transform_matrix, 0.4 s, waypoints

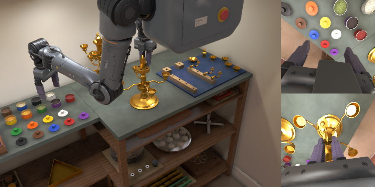R 342 -48 215, 1 1 -100, -89 -46 -1, 21. L 460 400 169, 0 0 -100, 57 -82 0, 94. Base. Camera -722 682 898, 70 -45 -56, -56 -82 -3
right matrix: 0.465 -0.885 0.006 0.342 -0.885 -0.465 0.007 -0.048 -0.003 -0.008 -1.000 0.215; gripper: 0.021
left matrix: 0.821 0.570 0.001 0.460 0.570 -0.821 -0.004 0.400 -0.001 0.004 -1.000 0.169; gripper: 0.094
base: 0.000 0.000 0.000

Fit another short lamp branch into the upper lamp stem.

right matrix: 0.465 -0.885 0.007 0.343 -0.885 -0.465 0.007 -0.051 -0.003 -0.009 -1.000 0.232; gripper: 0.026
left matrix: 0.821 0.570 0.001 0.460 0.570 -0.821 -0.004 0.400 -0.001 0.004 -1.000 0.170
